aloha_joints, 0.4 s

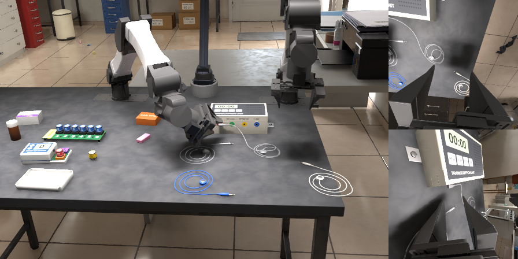R joints 34 53 63 54 37 25, 365 82 46, -36 73 -59, -6 61 79, 39. L joints 0 24 73 82 89 -2, 398 297 129, 1 -2 -100, 3 100 -2, 75. Camera 1447 217 569, -88 -16 -44, -16 99 -4
[0.002, 0.422, 1.277, 1.430, 1.547, -0.028, 1.00, 0.590, 0.922, 1.102, 0.942, 0.638, 0.435, 0.52]

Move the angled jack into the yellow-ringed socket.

[0.002, 0.422, 1.277, 1.430, 1.547, -0.028, 1.00, 0.591, 0.931, 1.096, 0.939, 0.638, 0.441, 0.52]
